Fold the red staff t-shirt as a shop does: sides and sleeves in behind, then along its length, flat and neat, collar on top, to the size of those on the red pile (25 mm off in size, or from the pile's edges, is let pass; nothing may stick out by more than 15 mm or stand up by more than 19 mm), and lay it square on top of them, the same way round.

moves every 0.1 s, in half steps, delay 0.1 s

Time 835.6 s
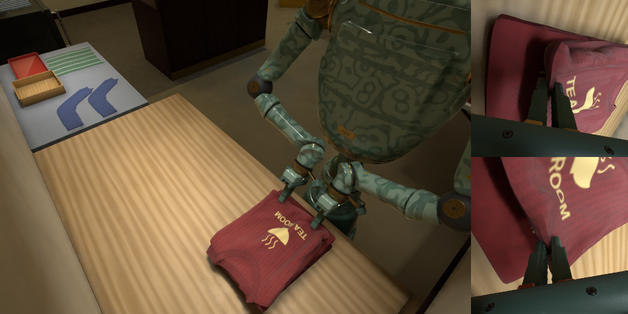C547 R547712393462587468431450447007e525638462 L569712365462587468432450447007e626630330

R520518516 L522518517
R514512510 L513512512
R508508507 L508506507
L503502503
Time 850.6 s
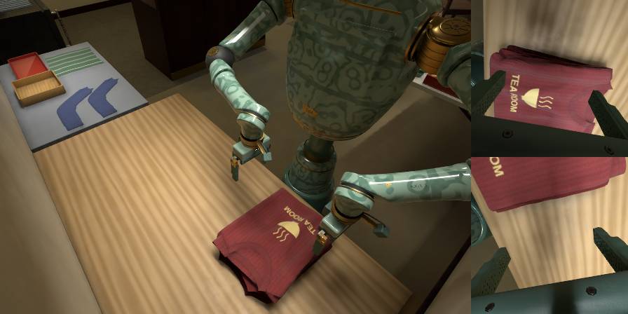C547 R515675397499600500422500437110e490614464 L567676336499600500422500437110e632589331

hold
hold
R508506500500500500460 L502504507500500500460
R516516501500500500460 L506514514500500500460
R529532500500498500460 L509530528500500500460
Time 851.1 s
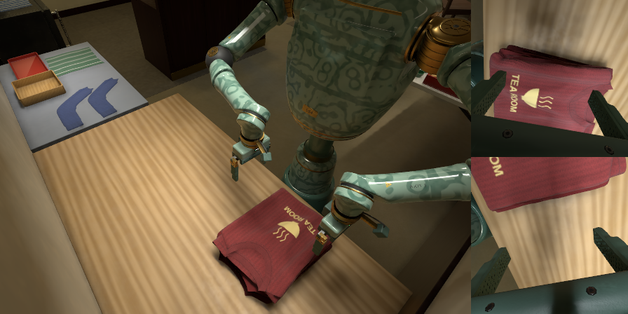C547 R516676397499600500422500437098e490614464 L567676336499600500422500437095e632590331

R539544501500498500460 L512542537500500500460
R548552502498500499460 L515548542500498500460
R549554502498500499469 L517552542501500498469
R549556502 L516552544
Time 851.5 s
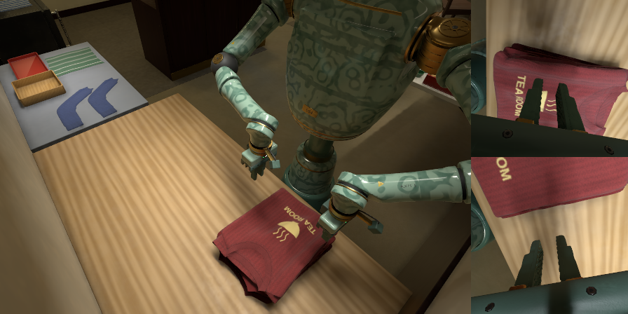C547 R523684397500600500422500437019e495619463 L569684343500600500423500437018e631594332

R548556502 L515552542500500500500
R548556502 L515554540e487528509
R547558503 L516556538
R546558505 L516554538
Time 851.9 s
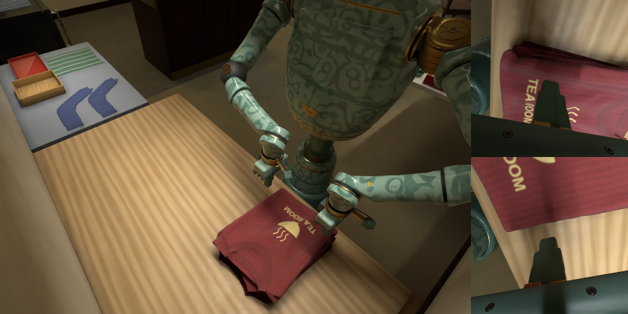C547 R534696398500600500423500437000e502626461 L572696352500600500422500437000e629600333

R544558507 L516556536
R542558506 L515556534
R538554505 L514552531
R530540505 L512538524
